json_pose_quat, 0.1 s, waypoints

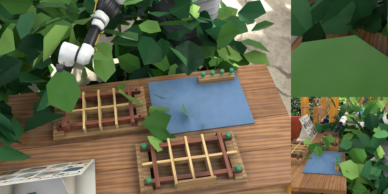R 437 -777 105, 56 9 -82, -21 -95 -25, 11, tips 15 33 124, 24 59 126, 7 60 125, -10 43 56, -22 42 51. Base. Camera 1208 -634 1172, -52 15 -84, 33 94 -4
{"arm": {"position": [0.437, -0.777, 0.105], "rotation": [0.089, -0.945, 0.139, -0.284], "gripper": 0.011, "thumb": [0.015, 0.033, 0.124], "index": [0.024, 0.059, 0.126], "middle": [0.007, 0.060, 0.125], "ring": [-0.010, 0.043, 0.056], "little": [-0.022, 0.042, 0.051]}, "base": [0.000, 0.000, 0.000]}

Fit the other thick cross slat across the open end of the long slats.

{"arm": {"position": [0.436, -0.780, 0.104], "rotation": [0.075, -0.947, 0.135, -0.282], "gripper": 0.000, "thumb": [0.017, 0.051, 0.118], "index": [0.022, 0.049, 0.122], "middle": [0.006, 0.051, 0.121], "ring": [-0.009, 0.041, 0.056], "little": [-0.021, 0.041, 0.051]}}
